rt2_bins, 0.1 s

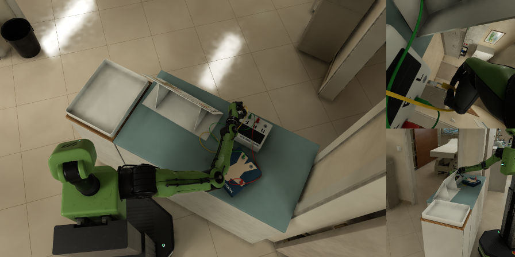R 520 -673 962, 38 -85 -38, 91 41 0, 0, tips 18 35 106, 18 57 108, 7 45 63, -10 43 56. Base. Camera -233 -281 2526, 39 -7 -92, -9 -100 3

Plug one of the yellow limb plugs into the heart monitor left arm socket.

0 129 128 126 126 128 130 255 128 128 128 128 128 128 128 128 128 128 128 128 128 128 128
